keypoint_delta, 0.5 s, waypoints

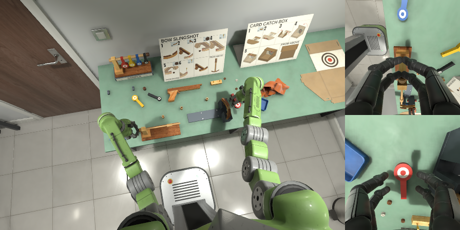R 435 1164 439, 0 100 0, -94 0 -35, 60, tips 18 -38 147, 18 38 147, -18 38 146, -18 -38 146. L -213 1051 214, 27 96 5, -18 0 98, 0, tips 19 6 146, 18 -7 146, -18 -8 146, -18 4 146. Base. Camera 2052, 0 96 28, 100 0 0

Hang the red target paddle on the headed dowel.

R497522501505499503497500499t500501500i500500500m500500500r500500500 L500500500500500500500500500t500498499i500503498m500503499r500496499 B500500500
